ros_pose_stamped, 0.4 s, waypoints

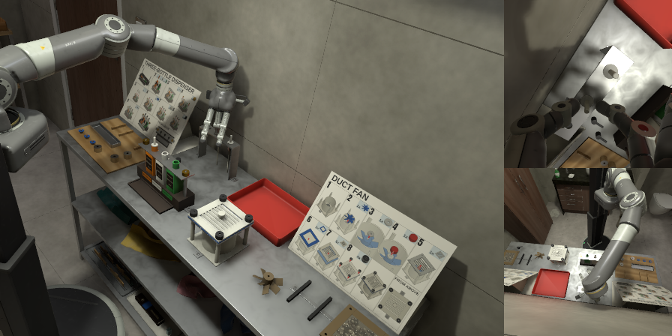R 581 -527 187, 0 0 -100, -99 11 0, 24, tips 0 -25 176, 30 123 159, 0 22 178, -30 125 157. Base. Camera -779 -708 978, 82 2 -57, 11 -99 13
pose: {position: {x: 0.5811, y: -0.5267, z: 0.1866}, orientation: {x: 0.667, y: -0.745, z: -0.001, w: 0.001}}
gripper: {position: 0.0239}
thumb: {thumb_x: 0.0000, thumb_y: -0.0249, thumb_z: 0.1757}
index: {index_x: 0.0303, index_y: 0.1228, index_z: 0.1588}
middle: {middle_x: 0.0000, middle_y: 0.0223, middle_z: 0.1782}
ring: {ring_x: -0.0303, ring_y: 0.1250, ring_z: 0.1567}
base: {forward: 0.0000, left: 0.0000, turn_left: 0.000}

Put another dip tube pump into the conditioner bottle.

pose: {position: {x: 0.5813, y: -0.5269, z: 0.1843}, orientation: {x: 0.667, y: -0.745, z: 0.000, w: 0.001}}
gripper: {position: 0.0224}
thumb: {thumb_x: 0.0000, thumb_y: -0.0225, thumb_z: 0.1757}
index: {index_x: 0.0303, index_y: 0.1253, index_z: 0.1563}
middle: {middle_x: 0.0000, middle_y: 0.0199, middle_z: 0.1782}
ring: {ring_x: -0.0303, ring_y: 0.1248, ring_z: 0.1566}
base: {forward: 0.0000, left: -0.0001, turn_left: 0.000}
